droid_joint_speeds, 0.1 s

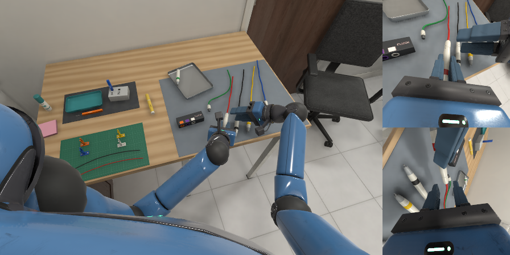R joints -4 23 79 53 -86 10, 606 1 88, 14 81 -57, -5 58 81, 34. L joints -33 -2 109 -33 -60 -136, 548 33 73, 83 1 -55, 7 -99 9, 17. Torso joints 703. Camera 96 22 752, 50 17 -85, 32 -95 0

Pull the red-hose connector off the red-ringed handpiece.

[-0.09, 0.03, -0.16, -0.01, 0.14, -0.05, 0.63, 0.01, 0.00, -0.01, 0.01, 0.00, 0.00, 1.00, 0.000]
